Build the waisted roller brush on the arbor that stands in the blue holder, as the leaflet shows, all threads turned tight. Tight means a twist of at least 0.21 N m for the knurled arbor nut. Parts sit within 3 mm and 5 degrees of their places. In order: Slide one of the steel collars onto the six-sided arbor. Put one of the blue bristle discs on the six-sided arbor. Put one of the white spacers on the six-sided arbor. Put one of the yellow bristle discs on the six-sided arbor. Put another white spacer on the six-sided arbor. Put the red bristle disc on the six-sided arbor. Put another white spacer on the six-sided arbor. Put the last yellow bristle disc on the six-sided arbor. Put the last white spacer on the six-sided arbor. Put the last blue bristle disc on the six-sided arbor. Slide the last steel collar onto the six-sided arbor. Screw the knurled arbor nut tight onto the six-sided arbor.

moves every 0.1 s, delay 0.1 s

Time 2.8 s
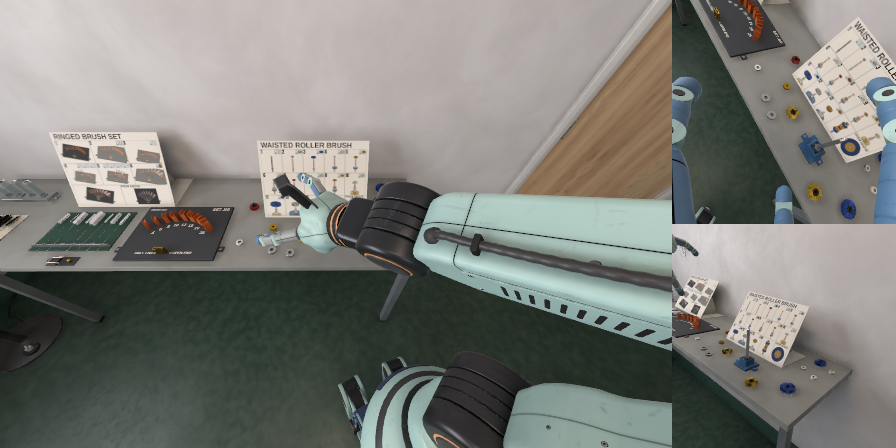C551 R483582322446560559578507563142t500418647i571541647m429541647e576513230

hold
R500503500
R500510500e500509500
R500519499e500518500
R500524498e500522501
R500523499e499520501
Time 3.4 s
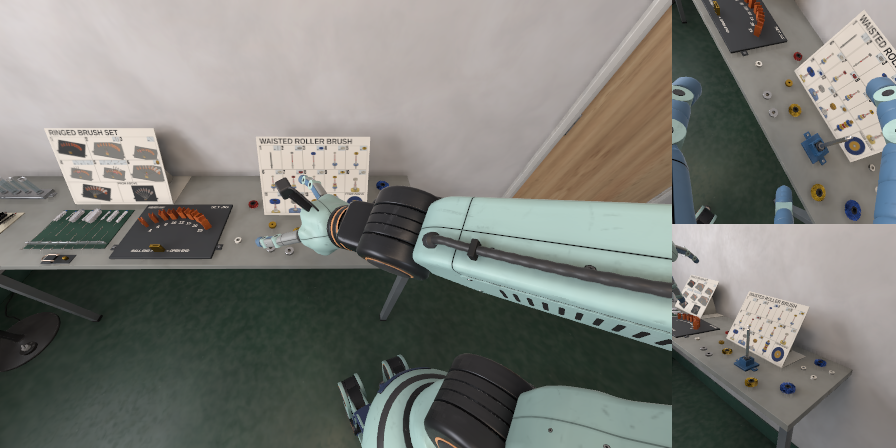C551 R483583321446560559578507563142t500418647i571541647m429541647e576511230

R500523501e499519501
R500520501e499519501
R500517500e500518500
R500513500e502519500
Re503513499
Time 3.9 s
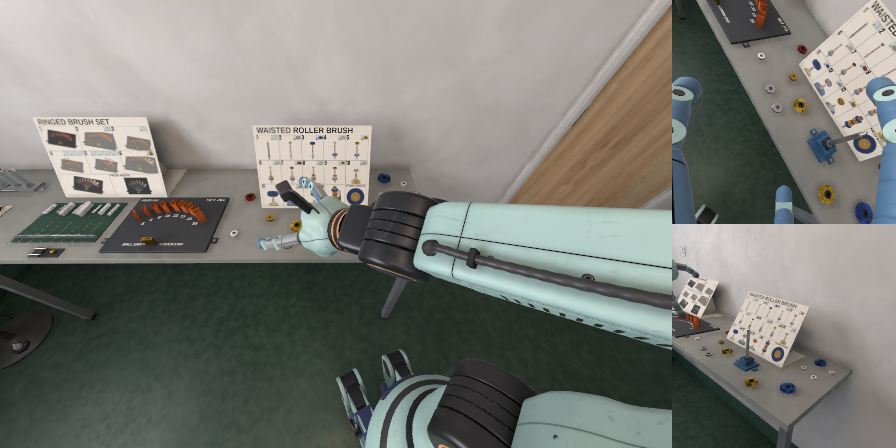C551 R484584321446560559578507563142t500418647i571541647m429541647e576511230

hold
hold
R500501501
hold
R499500500t500507500i494497500m506497500
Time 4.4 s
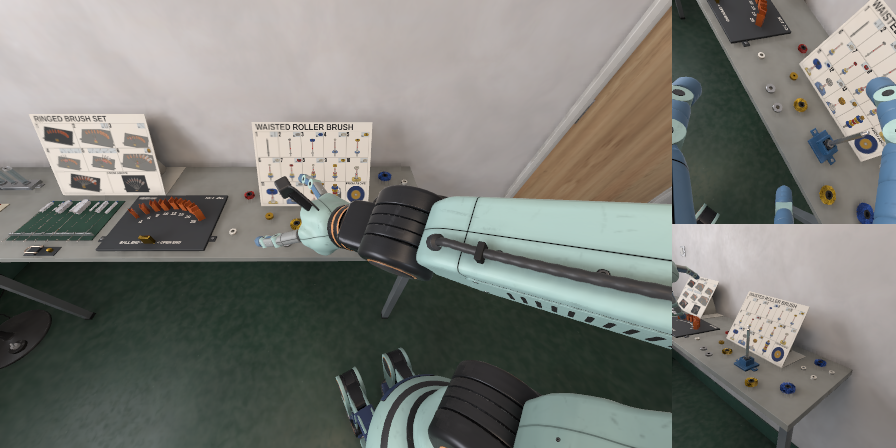C551 R483582321446560559578507563142t500418647i571541647m429541647e577512230

R493499502t500512500i490494500m510494500
R486498505t500511500i490494500m510494500
R481499508t500509499i491495499m509495499
R479500509t500506500i491495500m509495500
R478501512t500505500i490495500m510495500
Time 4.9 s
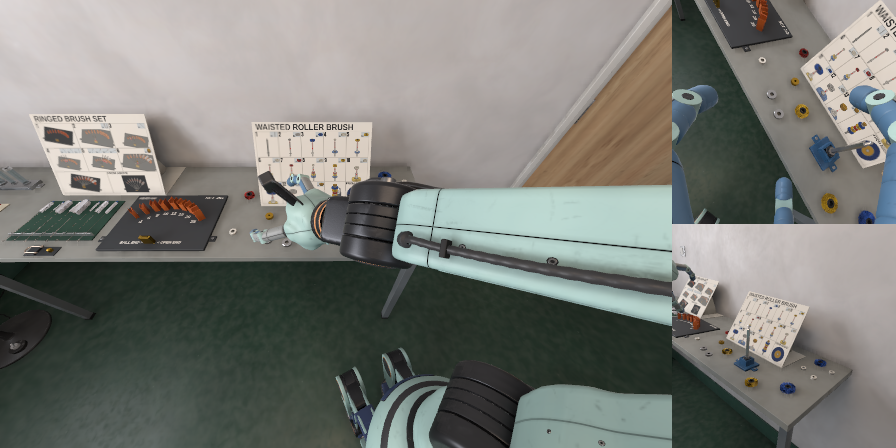C551 R477582323447560559578507563118t500432647i558533647m442533647e574511235

R477503515t500505500i490494500m510494500
R478509519500500500500t500507500i490494500m510494500
R480515523499500499500t500508500i490494500m510494500
R483518525497500497500t500508500i490494500m510494500
R487519525495500495500t500508500i490494500m510494500
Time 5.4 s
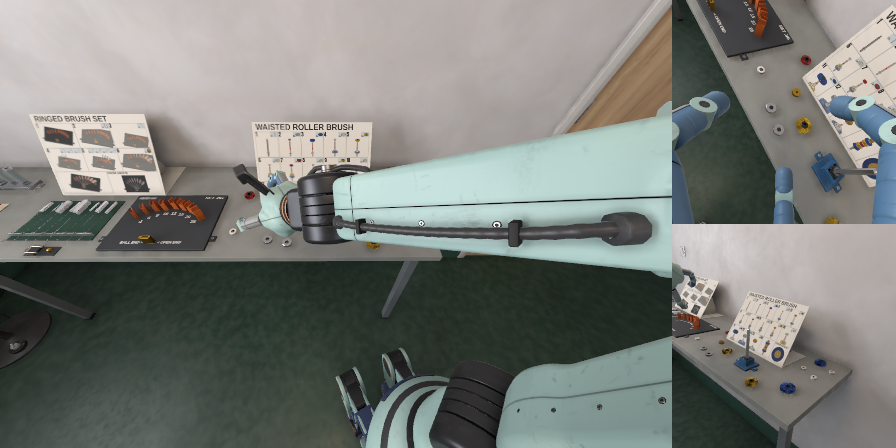C551 R465587333448562558578507562089t500442647i543525647m457525647e560508248

R491520525494500494500t500508500i490494500m510494500
R493520523493499494500t500509500i489494500m511494500
R496520521492499493500t500511500i495497500m505497500
R497521520491499492500t500512500i495497500m505497500
R497522518491499491500t500512500i497498500m503498500
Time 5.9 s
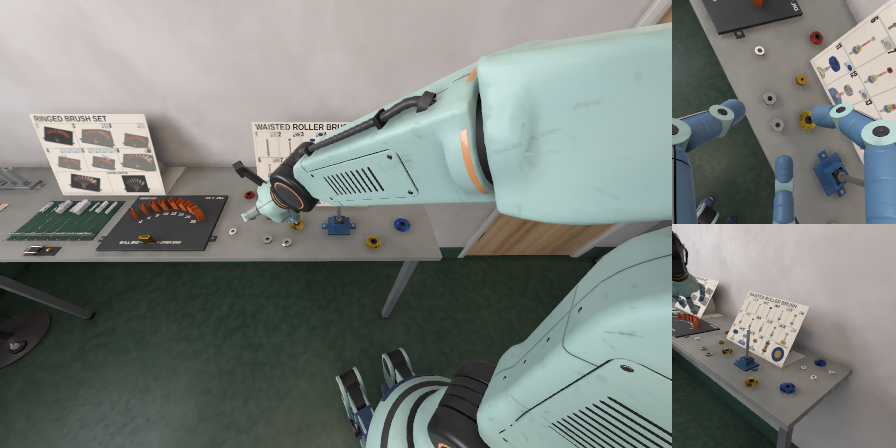C551 R461599346456575549578506562059t500457647i530518647m470518647e545509261

R497522517491500491500t500502500i495497499m505497499
R498521515491500492500t500511497i483490494m516490494
R498522514491499491500t500504499i496498499m504498499
R498522513492499491500t500512497i490494496m511494496
R498522512492500491500t500499502i509505503m492505503
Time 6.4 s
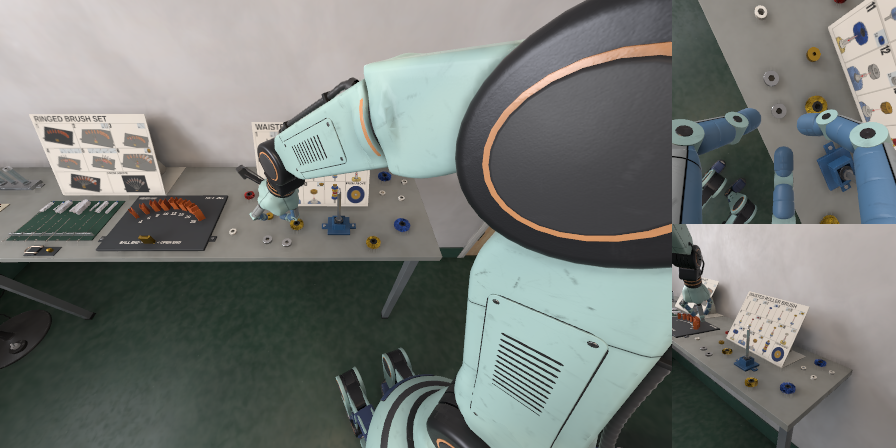C551 R460611354469589533578504562034t500469645i519511644m480511644e532514275

R499523511491500492500
R499525510491500491500t500496502
R498527509491500491500
R498528508491500492500
R498529507491499492500
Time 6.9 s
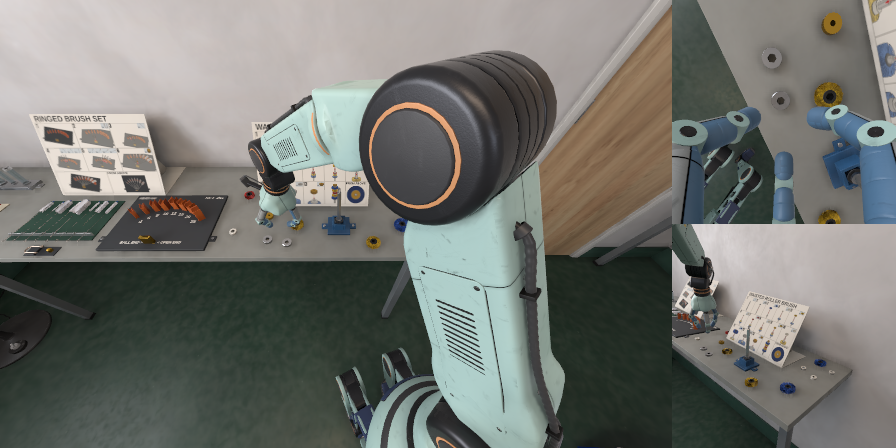C551 R460625360484597517578502562046t500469647i527515647m473515647e521523289

R499529506492499491500
R499530505493500492500
R499527504494500494500
R500524502495500496500
R500522501497500497500
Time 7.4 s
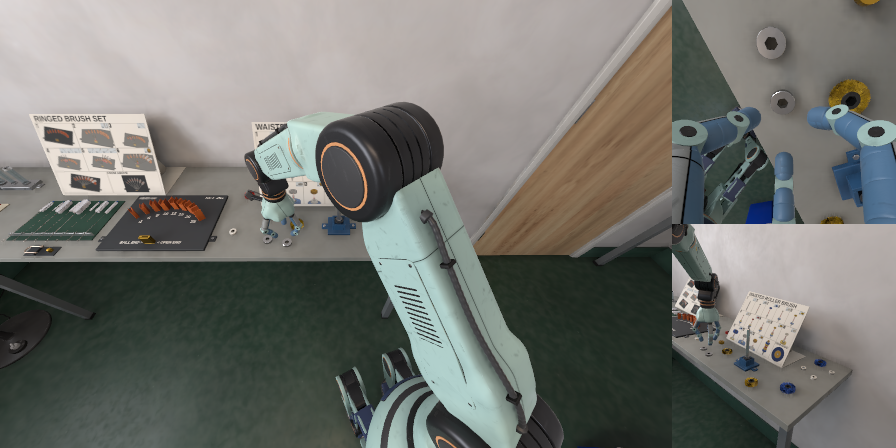C551 R460640362497600503578500563046t500469647i527516647m473515647e512536301

R500518501498500498500
R499514501
R500508500
hold
hold
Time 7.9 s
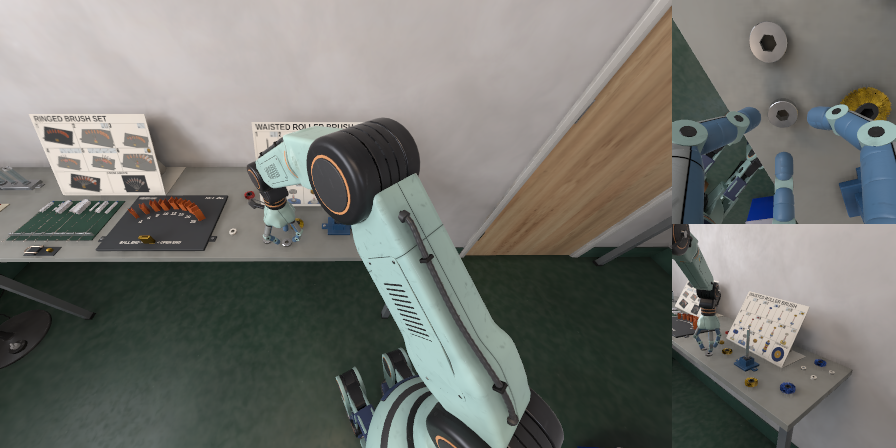C551 R460648362500600500578500563046t500469647i527516647m473515647e508542305

R500500500
R500501500
R500503500
R500504500
R499505500
R499505500
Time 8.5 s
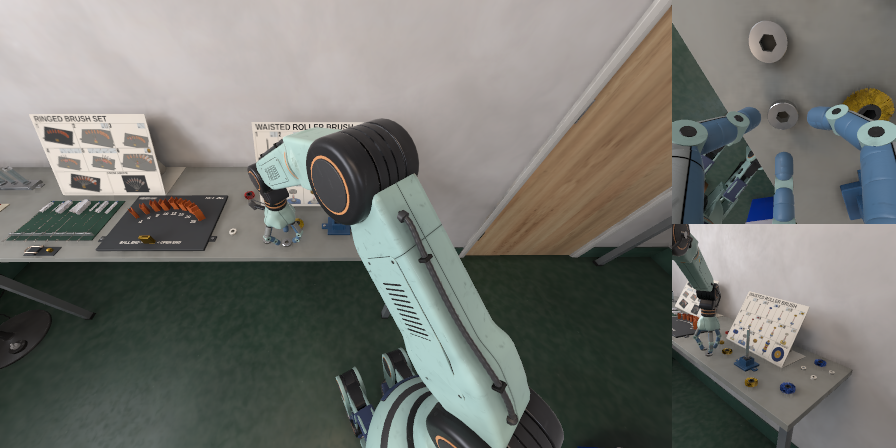C551 R460649362500600500578500563046t500469647i527516647m473515647e508542305

R500505500
R500505500
R500505500
R500505500
R500506500
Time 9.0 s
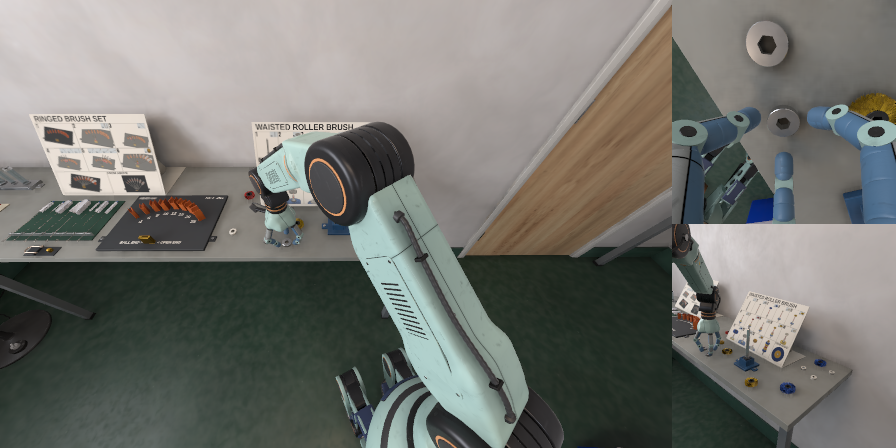C551 R460652362500600500578500563046t500469647i527516647m473515647e507544306

R500506500
R500505500
R500505500
R500505500
R500506500
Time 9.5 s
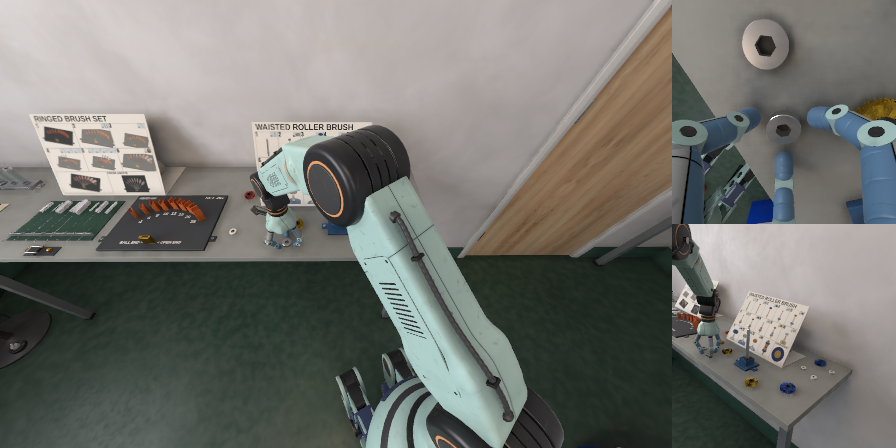C551 R460655362500600500578500563046t500469647i527516647m473515647e507545306

R500500500
hold
hold
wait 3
R500501500t500503500i498499500m502499500
Rt500513500i489494500m511494500
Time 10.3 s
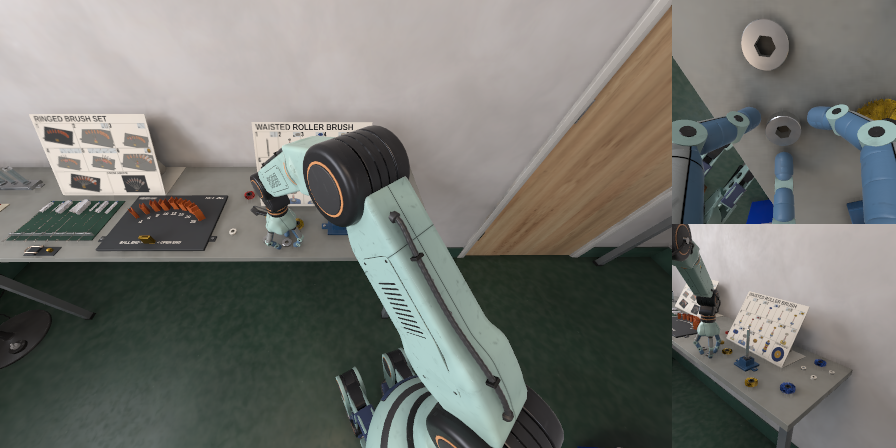C551 R460655362500600500578500563047t500469647i527516647m473516647e507545307

hold
Rt500506500i490494500m506496500
Rt500501499i499499499m502499499
R500502500t500504498i495497497m505497497
Rt500509496i492495495m509495495
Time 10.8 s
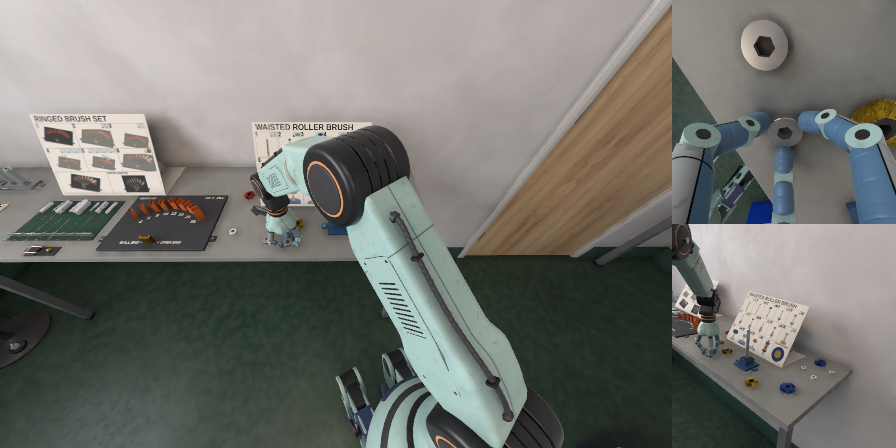C551 R460655362500600500578500563029t500478647i520511647m480511647e507545307

Rt500508497m509495496
R500499500i492495497
R501491500
R500480500
R501469501501499500500
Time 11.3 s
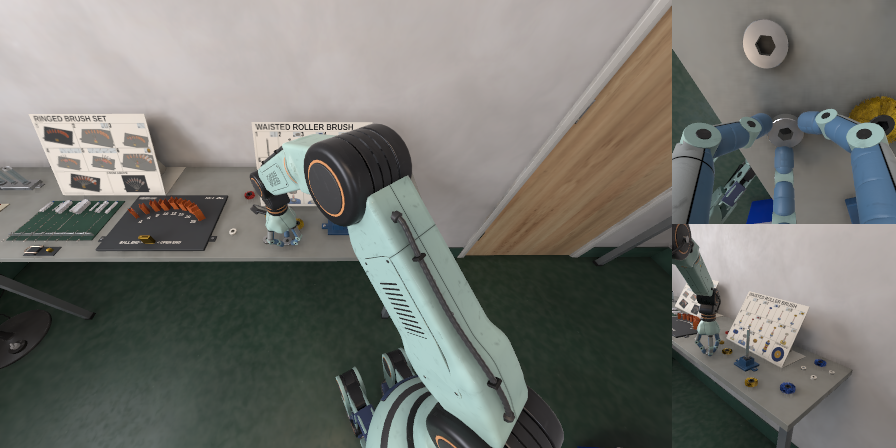C551 R460653362500600500578500563026t500480646i520511646m482511646e507544306

R503461501501498501500
R506454502503498502500
R510451503504498503500
R515450505505497503500
R519451507505496502500
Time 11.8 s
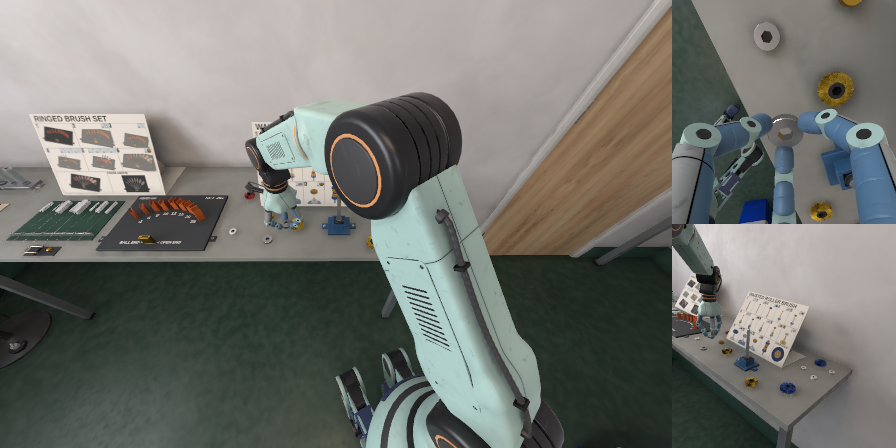C551 R463629363496600506576499565026t500480646i520511646m482511646e514533299

R524454510503496501500
R529459512501497500500
R534464514499497498500
R539469516497496497500
R542478517495497496500
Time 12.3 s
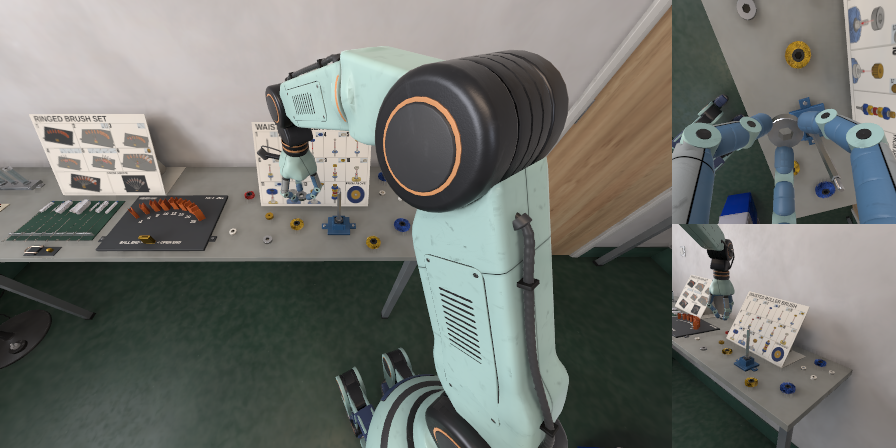C551 R479607369495600508571498570026t500480646i520511646m482511646e525524292

R543485518494498496500
R540492517495498497500
R536496515497498498500
R528499511498499498500
R519500508
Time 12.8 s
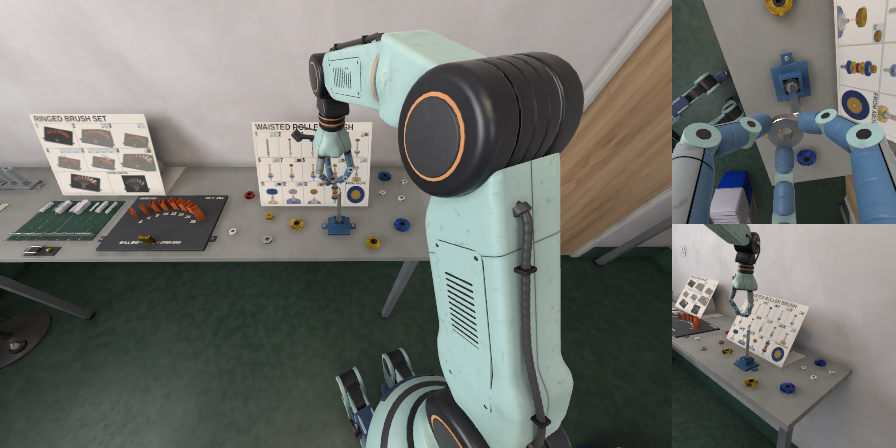C551 R501600378499600500568500574026t500480646i520511646m482511646e531525297

R510500504
R503500501
hold
hold
R499509501500502500500
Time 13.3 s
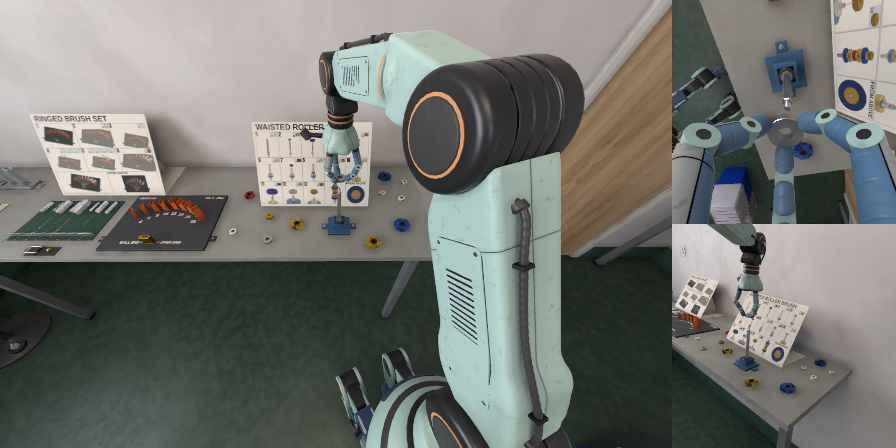C551 R504601379500600500568500574026t500480646i520511646m482511646e532526298

R499517502500503500500
R499520502500503500500
R499518502
R500515500
R500513500
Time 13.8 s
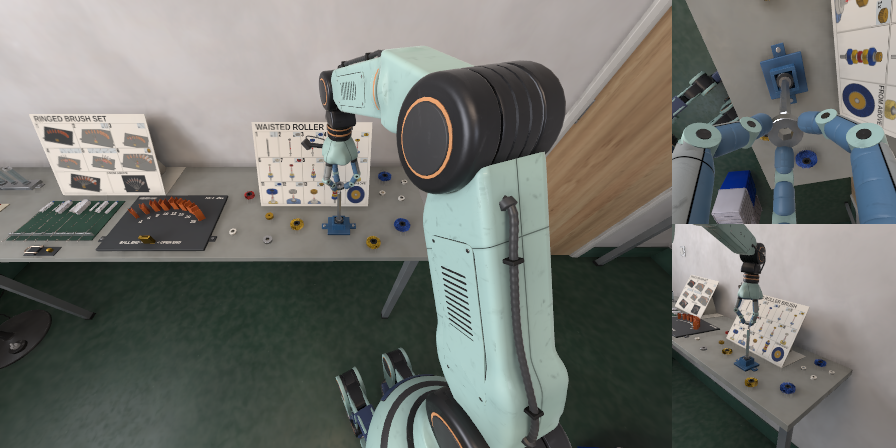C551 R504609380500600500571500571026t500480646i520511646m482511646e531527300

R500512500
R500512500i491495496m507495497
R500513500
R500514500
R500518500
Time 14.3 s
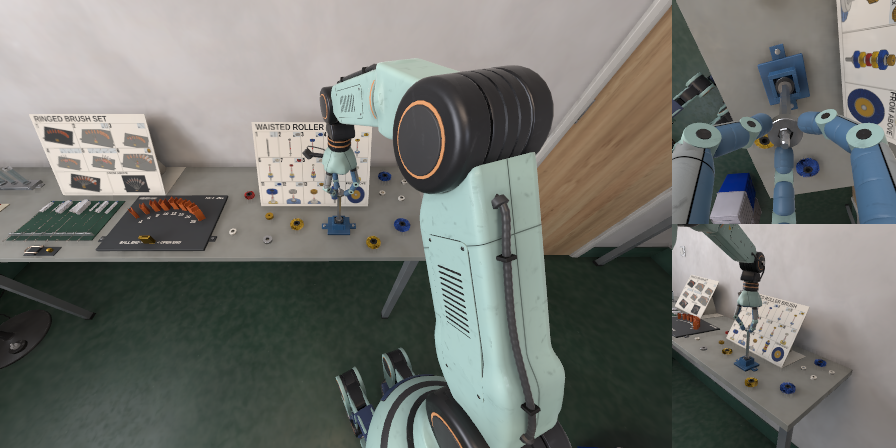C551 R504616380500600500571500571026t500480646i519511646m481511646e531529301

R500523500
R500525500
R500526499
R500523500
R500518500
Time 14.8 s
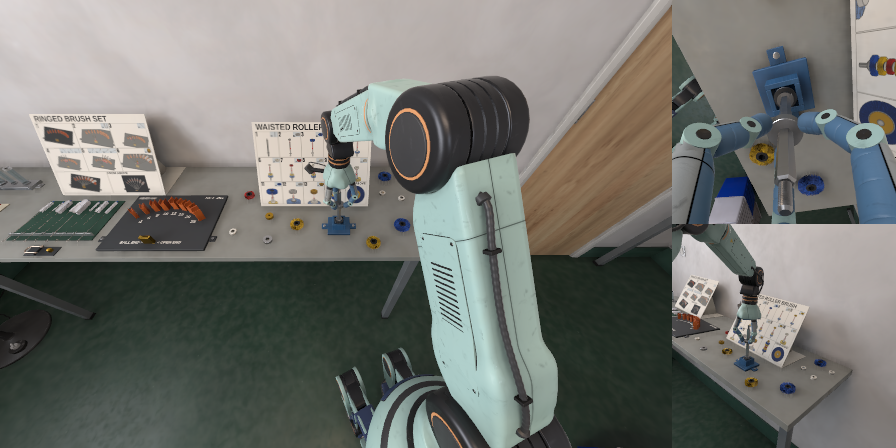C551 R504629380500600500571500571026t500480646i519511646m481511646e530531305

R500513500
R500508500t500505498i494496497m506497498
R500505500t500502499i498499499m502499499
Rt500499500i501501500m499500500
Rt500497500i503502500m497501500
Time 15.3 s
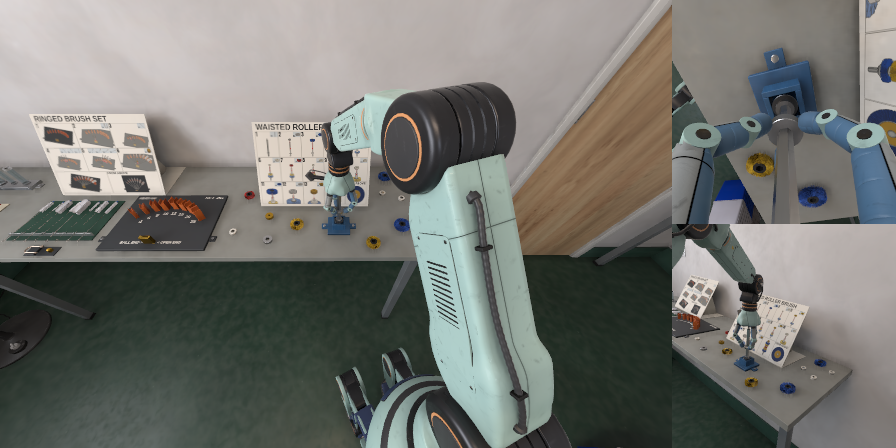C551 R504635380500600500571500571028t500480646i520512646m481511646e529533307

Rt500495500i504502500m496502500
Rt500493500i505502500m495503500
Ri503501500
Rt500497500
hold
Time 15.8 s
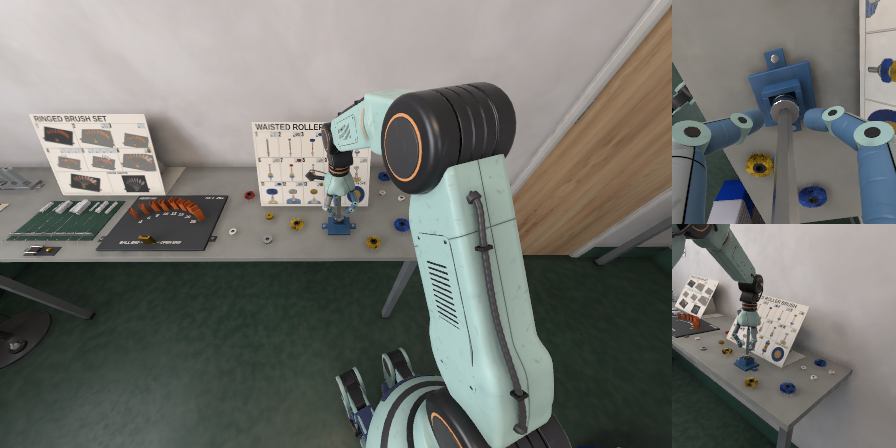C551 R504635380500600500571500571041t500472646i525514646m475514647e529533307

hold
R500490500t500494500i505503500m495503500
R500479500t500484500i514508500m487508500
R500470500
R500463500
R500456500
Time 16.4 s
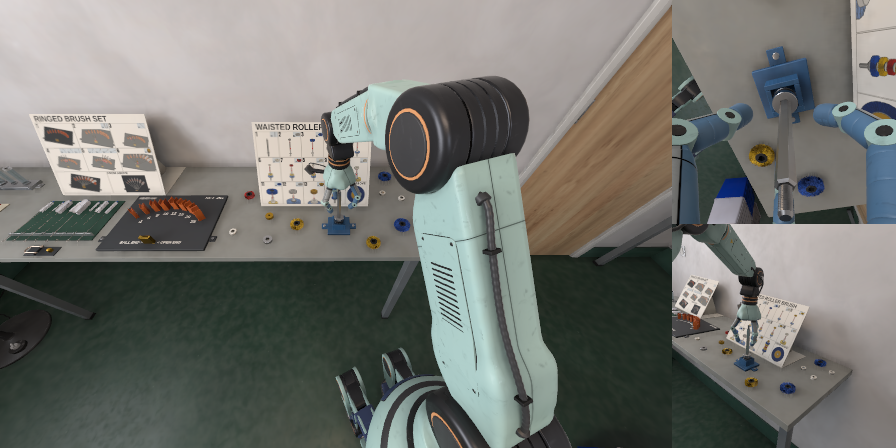C551 R504627380500600500570500571065t500459647i535520647m466520647e530531304

R502453499m498501500
R510457493501500500500
R519466487503500501500
R530487481505499502500
R539507478507499502500
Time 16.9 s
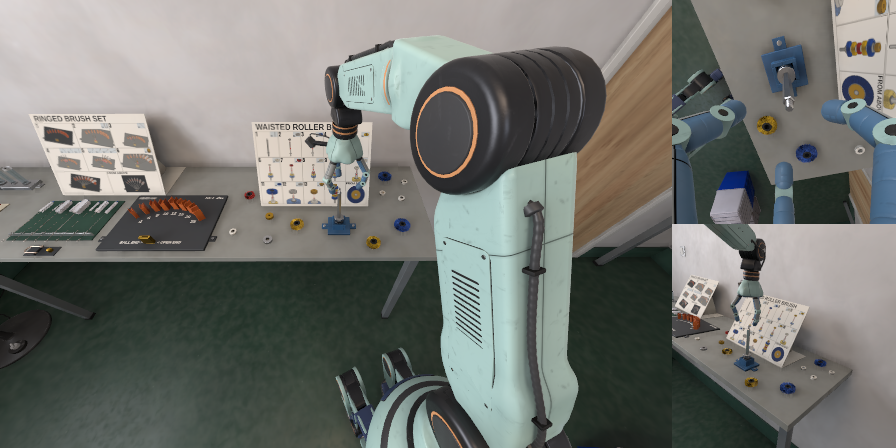C551 R508604377499600503570499571073t500456646i538522646m462522647e534523295

R543518485509499501500
R544521493510499501500
R545523501508499500500
R546523506505499498500
R545523510501499498500
